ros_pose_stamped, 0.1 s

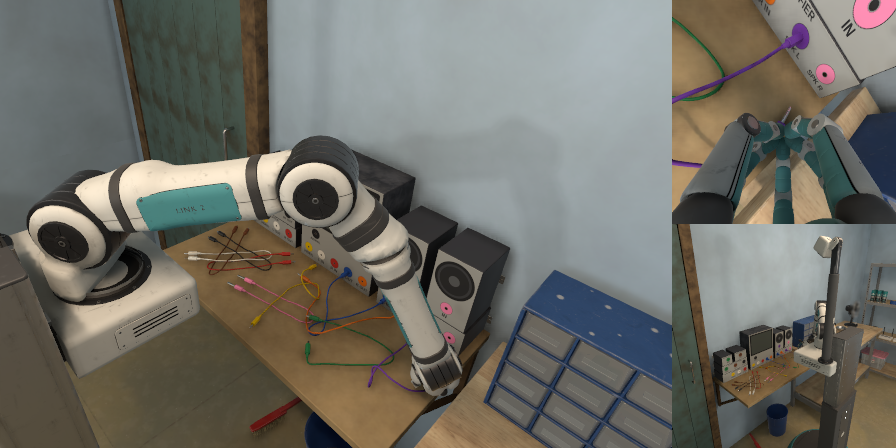R 567 -382 43, 59 22 -78, 11 -97 -20, 3, tips 0 -11 142, 11 -3 142, 5 7 143, -6 7 142, -12 -4 142. Base. Camera -96 -623 853, 63 55 -55, 69 -72 7
pose: {position: {x: 0.5666, y: -0.3818, z: 0.0434}, orientation: {x: -0.942, y: -0.020, z: -0.315, w: 0.110}}
gripper: {position: 0.0031}
thumb: {thumb_x: 0.0000, thumb_y: -0.0108, thumb_z: 0.1423}
index: {index_x: 0.0113, index_y: -0.0031, index_z: 0.1421}
middle: {middle_x: 0.0051, middle_y: 0.0071, middle_z: 0.1426}
ring: {ring_x: -0.0063, ring_y: 0.0066, ring_z: 0.1424}
little: {little_x: -0.0123, little_y: -0.0037, little_z: 0.1420}
base: {forward: 0.0000, left: 0.0000, turn_left: 0.000}

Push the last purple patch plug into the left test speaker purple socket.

pose: {position: {x: 0.5725, y: -0.3791, z: 0.0365}, orientation: {x: -0.943, y: -0.016, z: -0.315, w: 0.109}}
gripper: {position: 0.0101}
thumb: {thumb_x: 0.0000, thumb_y: 0.0044, thumb_z: 0.1318}
index: {index_x: -0.0127, index_y: 0.0055, index_z: 0.1223}
middle: {middle_x: -0.0097, middle_y: -0.0131, middle_z: 0.1224}
ring: {ring_x: 0.0084, ring_y: -0.0136, ring_z: 0.1226}
little: {little_x: 0.0108, little_y: 0.0048, little_z: 0.1233}
base: {forward: 0.0001, left: 0.0000, turn_left: 0.000}
